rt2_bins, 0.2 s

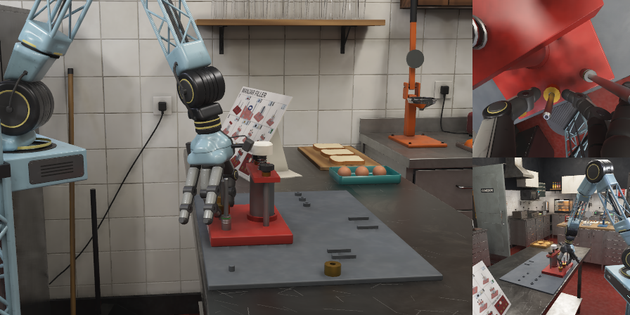R 360 -425 74, 16 -6 -98, -90 -41 -12, 39, tips 0 -32 176, 30 125 157, 0 30 178, -30 125 157. Base. Camera -505 -1506 465, 63 75 -20, 77 -64 0

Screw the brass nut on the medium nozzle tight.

0 128 128 128 128 128 128 204 128 131 128 128 128 128 128 124 128 128 128 128 128 128 128
